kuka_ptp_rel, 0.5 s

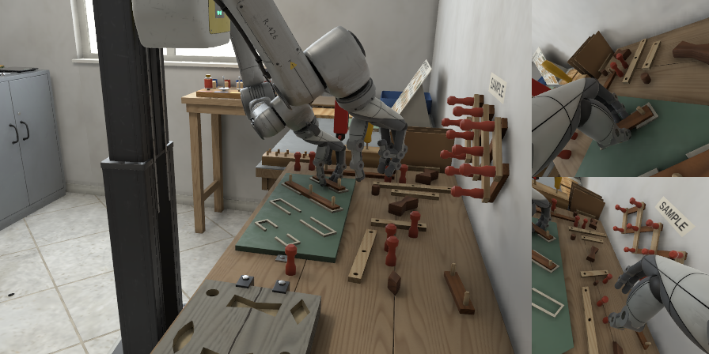R joints 62 91 -112 120 5 -8 72, 486 -371 1003, 0 0 -100, 79 62 0, 46, tips 14 20 134, 26 82 136, 7 82 135, -11 44 71. L joints 15 4 -72 97 -22 -112 108, 407 -19 859, 2 1 -100, -77 -64 -2, 17, tips 15 -31 135, 26 -65 136, 7 -65 135, -11 -46 60. Torso joints 895. Camera 413 -1218 1275, -14 94 -33, 99 14 0

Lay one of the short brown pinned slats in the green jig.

R: PTP_REL {A1 0.02, A2 -0.03, A3 -0.02, A4 -0.09, A5 0.04, A6 0.08, A7 -0.01}
R: GRIP(45.8)
L: PTP_REL {A1 -0.03, A2 -0.08, A3 -0.04, A4 -0.34, A5 0.00, A6 0.23, A7 0.12}
L: GRIP(21.4)
L: SET_thumb({thumb_x 0.0, thumb_y 12.4, thumb_z 2.8})
L: SET_index({index_x 1.3, index_y -7.1, index_z 2.0})
L: SET_middle({middle_x 1.3, middle_y -6.6, middle_z 2.6})
